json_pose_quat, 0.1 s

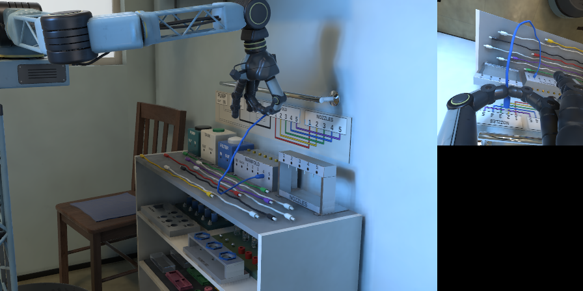R 588 -569 282, 23 4 -97, -13 99 1, 0, tips 0 -15 159, 30 95 176, 0 4 161, -30 95 177. Camera -276 -1701 491, 52 83 -21, 85 -53 0
{"arm": {"position": [0.588, -0.569, 0.282], "rotation": [0.119, -0.066, 0.991, 0.011], "gripper": 0.000, "thumb": [0.000, -0.015, 0.159], "index": [0.030, 0.095, 0.176], "middle": [0.000, 0.004, 0.161], "ring": [-0.030, 0.095, 0.177]}}

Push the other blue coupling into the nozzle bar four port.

{"arm": {"position": [0.593, -0.598, 0.234], "rotation": [0.075, -0.041, 0.996, 0.000], "thumb": [0.000, 0.005, 0.145], "middle": [0.000, -0.024, 0.137]}}
